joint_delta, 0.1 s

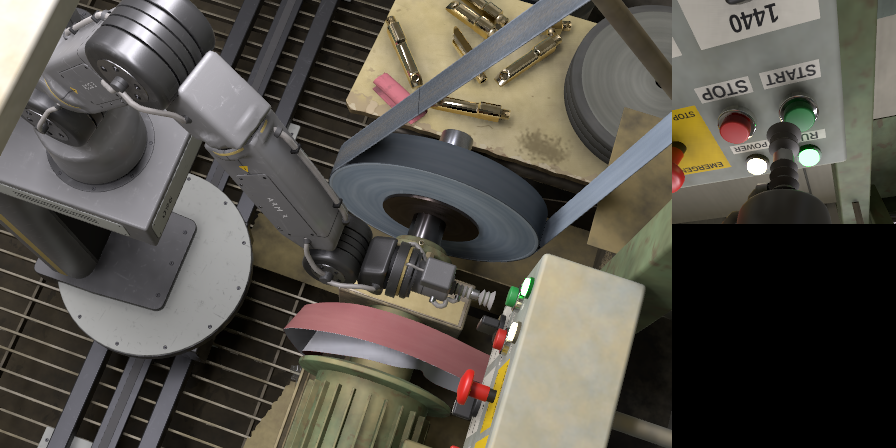R joints 8 29 -5 117 -15 -57 11, 667 -90 1109, 100 0 0, 0 100 0, 40. Torso joints 516. Camera 581 -395 2164, -11 30 -95, 94 33 -1

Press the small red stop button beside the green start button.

R530507490488455496531500
